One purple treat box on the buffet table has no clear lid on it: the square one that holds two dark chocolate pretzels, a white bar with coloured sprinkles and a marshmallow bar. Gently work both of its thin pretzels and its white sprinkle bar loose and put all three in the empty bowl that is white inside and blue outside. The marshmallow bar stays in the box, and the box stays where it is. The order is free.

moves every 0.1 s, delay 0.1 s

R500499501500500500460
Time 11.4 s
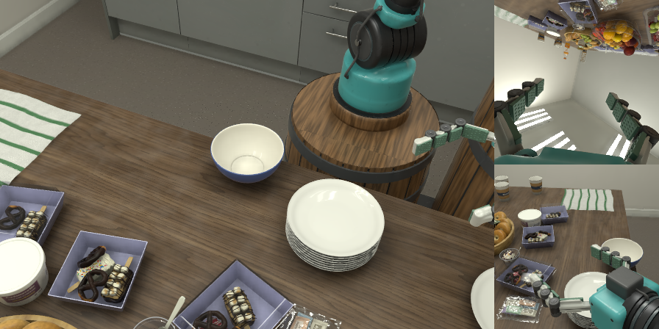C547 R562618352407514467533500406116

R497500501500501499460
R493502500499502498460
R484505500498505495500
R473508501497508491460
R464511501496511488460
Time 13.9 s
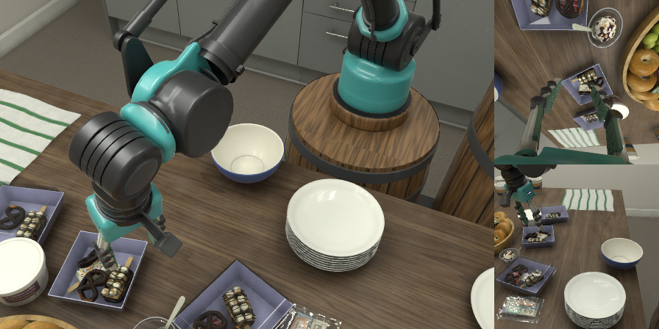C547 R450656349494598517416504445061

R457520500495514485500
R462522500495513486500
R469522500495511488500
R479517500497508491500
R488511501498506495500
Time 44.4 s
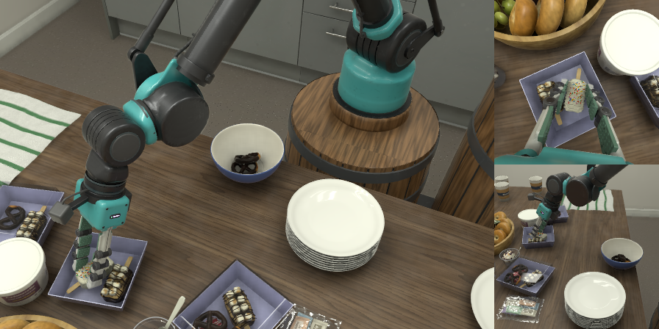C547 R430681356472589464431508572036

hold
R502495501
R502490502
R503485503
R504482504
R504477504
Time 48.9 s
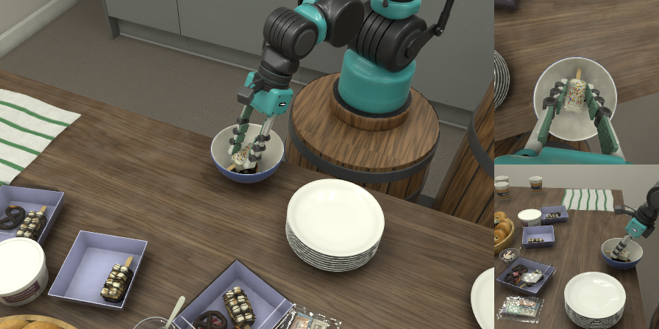C547 R496673418468591474436499577036

hold
R500499500
hold
hold
R500499500500500500508
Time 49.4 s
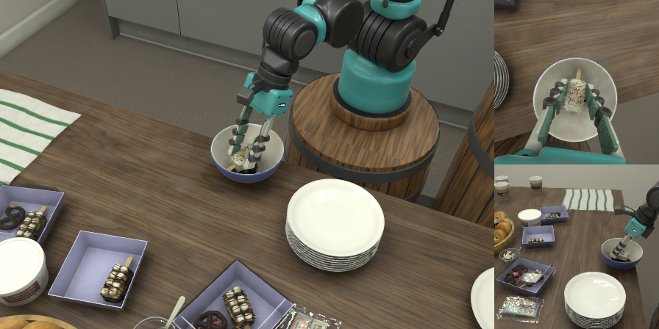C547 R496673418468591474436499577036

hold
R501499500
hold
hold
hold
R500498500
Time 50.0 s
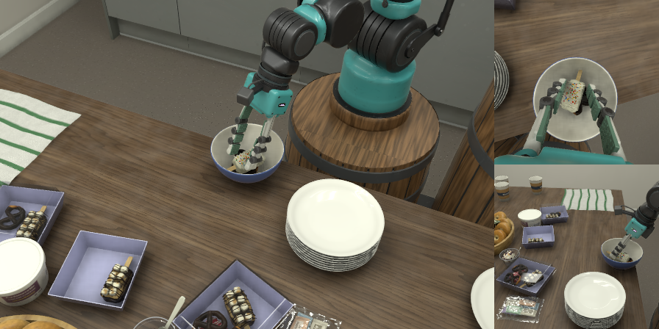C547 R496673418468591474436499577044

R501495500
R502491501
R504484503
R504476504
R506469504
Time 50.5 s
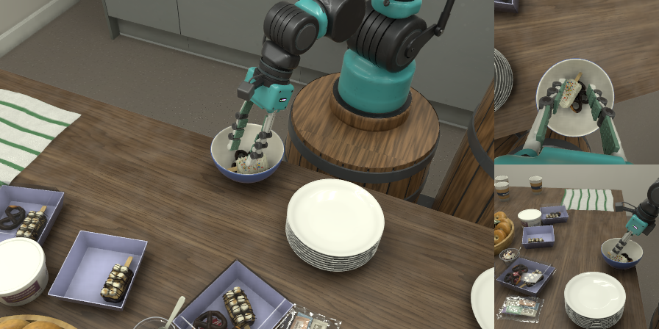C547 R497669418468591474436499577044

R507464504
R506466505
R505472504
R503481502
R502489501
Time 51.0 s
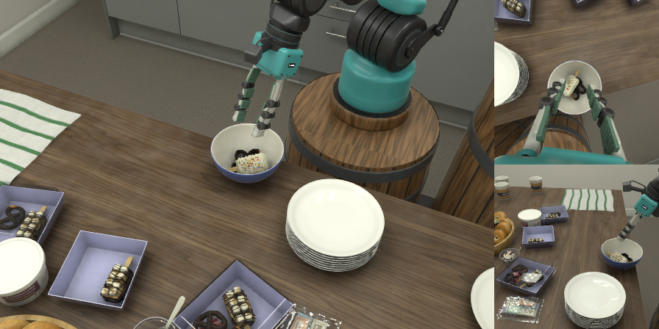C547 R500652421468591474436500577044

R501494500
hold
hold
hold
hold
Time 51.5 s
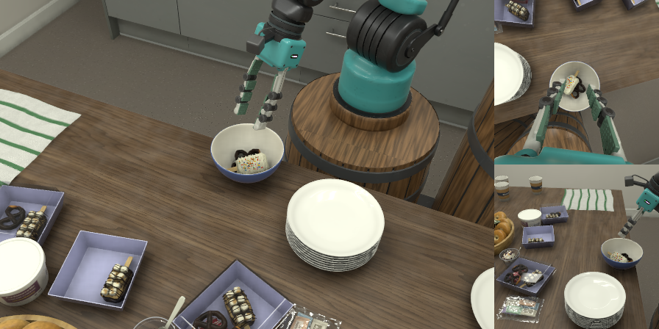C547 R500649421468591474436499577044

hold
hold
hold
hold
hold
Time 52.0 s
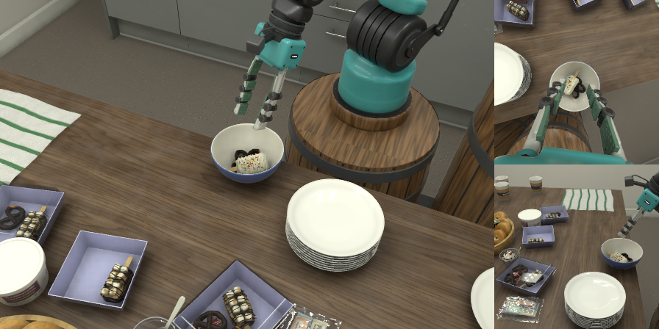C547 R500649421468591474436499577044

done
